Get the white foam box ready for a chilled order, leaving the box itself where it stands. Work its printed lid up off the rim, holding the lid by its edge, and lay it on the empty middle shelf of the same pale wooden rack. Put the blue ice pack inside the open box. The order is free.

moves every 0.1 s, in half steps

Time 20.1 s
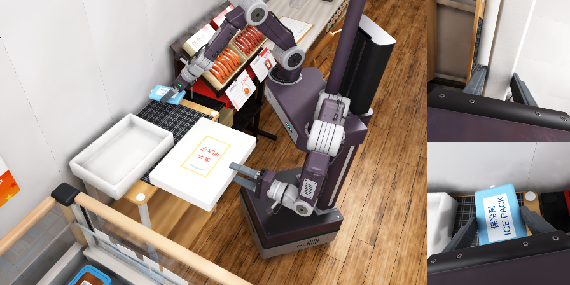C545 R456745570440577520531500595089e542650573 L521743461414500551500400500049e584680436

R456498410499464502500 L502560501
R456496410499462502500 L502558501
R456496410499464502500 L503558504
R457496412499466502500 L501560503500498500500
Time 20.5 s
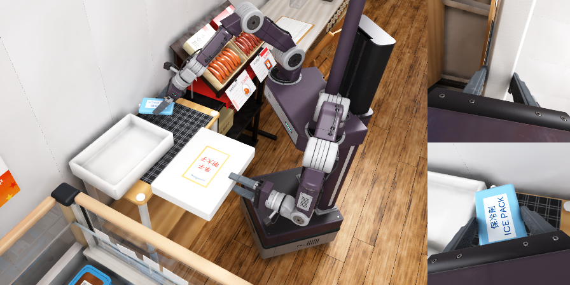C545 R447745550436577504506499600089e538655568 L521756461414500551500400500049e583693433

R460496416497466501500 L502560501
R463496422497468501500 L502556501
R465496428499470502500 L501550503
R465496428499470502500 L501530503
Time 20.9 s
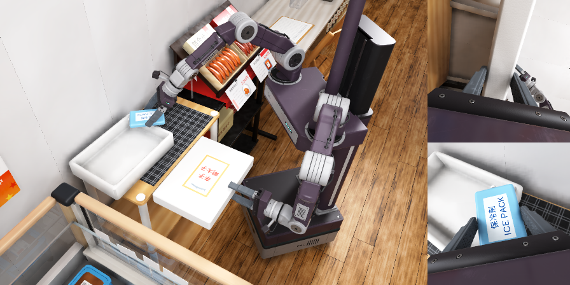C545 R438745533438577489482499598089e532663564 L521769460414500550500400500049e582706432

R464496425499470502500
R463496422498468503500
R465502423498468503500
R475522443497476501500
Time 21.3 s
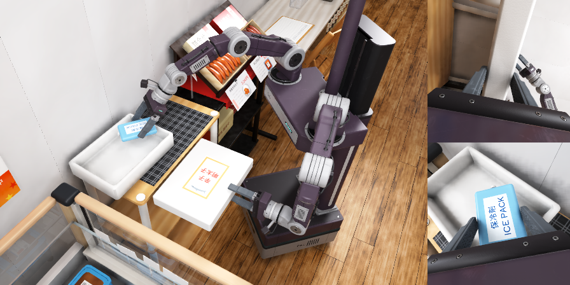C545 R431746516441577475460499592089e526677560 L521770460413500550500400500049e582707432

R486544467497486501500
R493556487
R498556499
R501542503
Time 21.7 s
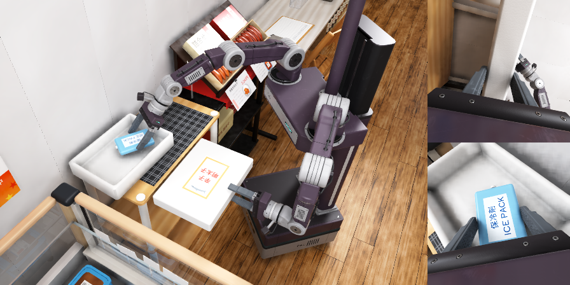C545 R428757511443577471455500589089e523688558 L521770460413500550500400500049e582707432

R503528504
R503512504
hold
hold
hold
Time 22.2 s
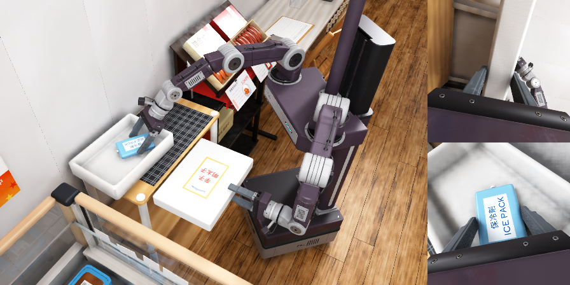C545 R428761511443577471455500589089e522690558 L521770460413500550500400500049e582707432

hold
hold
R503496504
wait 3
R502498501500500500511
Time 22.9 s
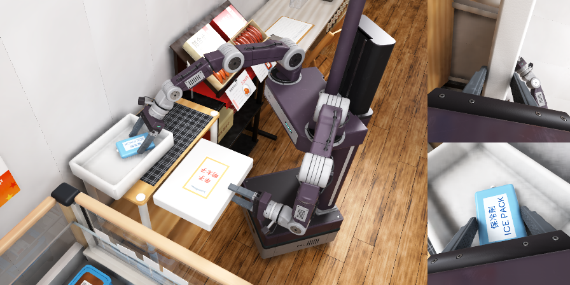C545 R429761511443577471455500589089e522690558 L521770460413500550500400500049e582707432

hold
hold
R503496504
hold
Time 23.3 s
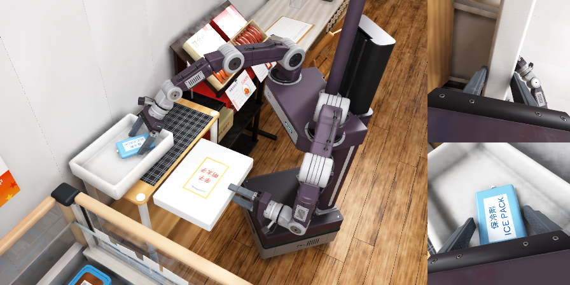C545 R429761511443577471455500589100e522690558 L521770460413500550500400500049e582707432

hold
R503482502
R507452504
R512428507
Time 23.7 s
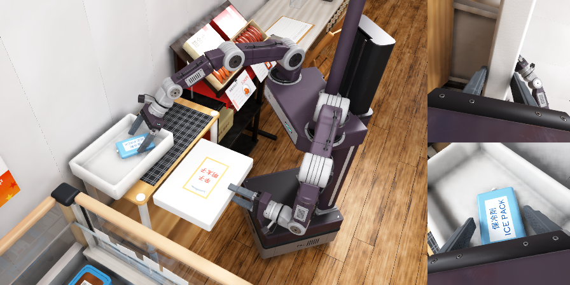C545 R429757511443577471455500589100e523686558 L521770460413500550500400500049e582707432

R519416511
R533420518
R553438527
R569454536
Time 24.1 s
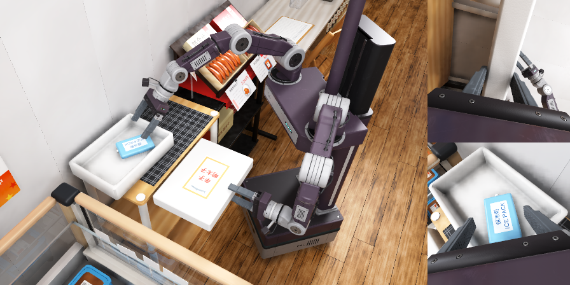C545 R436741515442576471455500589100e530669562 L521770460413500550500400500049e582707432

R577460538
R574466536
R565472531
R545482522
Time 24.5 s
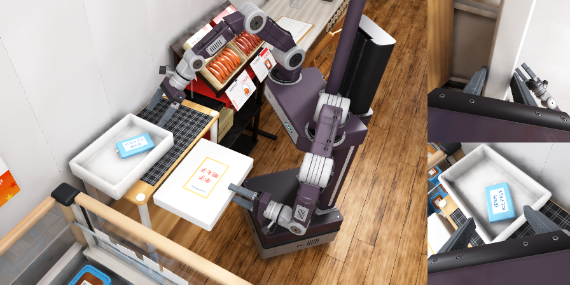C545 R451733522442576471455500589100e541653567 L521770460413500550500400500049e582707432

R521492512
R506498506
hold
hold
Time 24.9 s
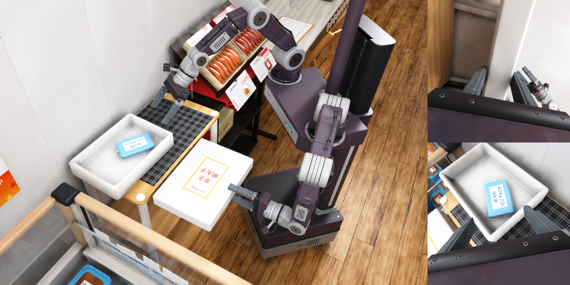C545 R453732523443577471455500589100e543651568 L521770460413500550500400500049e582707432

L503498502
L503502502
Re502508501 L501508503e500510500
R501498503e505512503 L501512503e497514501
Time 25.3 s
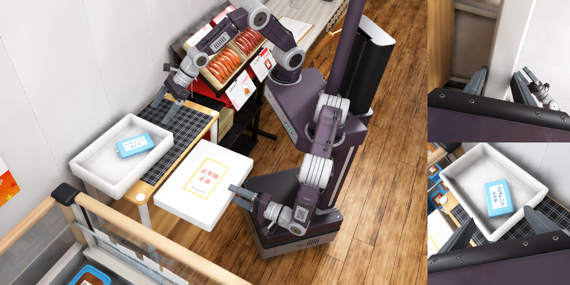C545 R453732523443577471455500589100e543651568 L521772460413500550500400500049e582708432

R501496503e507514504 L501516503e500518500
Re507516504 L502518501e500522500
Re507520504 L502524501e500528500
Re509524505 L501528503e500530500
